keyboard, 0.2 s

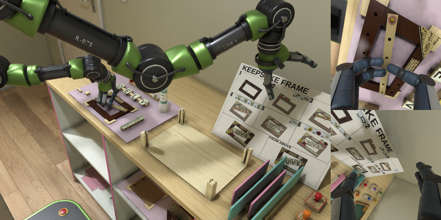R 383 442 757, 69 71 16, 69 -71 16, 126, tips 0 -75 146, 12 74 147, -12 74 147. L -244 746 1046, 0 100 1, 47 -1 88, 3, tips 0 11 129, 12 -13 131, -12 -6 127. Base. Camera 769, 0 60 80, 100 -1 0

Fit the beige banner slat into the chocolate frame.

L> z4 thumb 0 5 1 index 0 -5 1 middle 0 -2 0
